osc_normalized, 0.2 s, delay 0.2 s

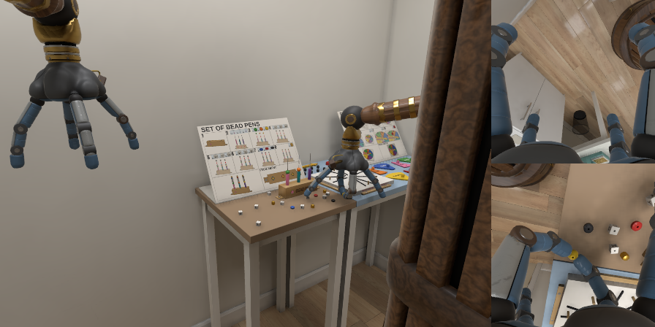R 465 -214 817, 1 3 -100, 91 -42 0, 11, tips 0 -16 163, 134 0 167, 0 15 163, -135 0 166. L 420 572 1090, 0 0 -100, 26 -97 0, 195, tips 0 110 179, 110 0 179, 0 -110 179, -110 0 179. Base. Camera -261 470 1225, 89 -37 -28, -39 -92 -2

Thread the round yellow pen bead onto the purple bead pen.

[0.014, 0.005, 0.226, 0.004, 0.003, 0.014, 1.00, 0.000, 0.000, 0.000, 0.000, 0.000, 0.000, 0.000, 0.000, 0.000, 0.000, 0.000, 0.000, 0.000, 0.000, 0.000, 0.000, 0.000, 0.000, -1.00, 0.000, 0.000, 0.000, 0.000, 0.000, 0.000, 0.000, 0.000, 0.000, 0.000, 0.000, 0.000, 0.000, 0.000, 0.000]
